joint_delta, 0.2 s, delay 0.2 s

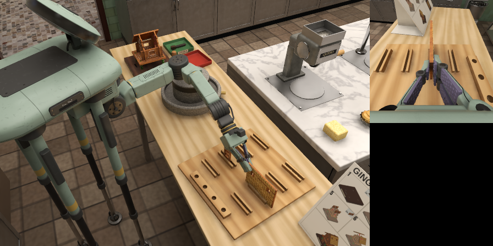R joints 10 97 87 106 97 38 -18, 385 -628 104, -22 -79 -58, -96 27 0, 6. Torso joints 619. Base. Camera -289 -984 1045, 51 52 -69, 68 -73 -5

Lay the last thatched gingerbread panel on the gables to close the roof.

R488530456504457526503494 B500500500
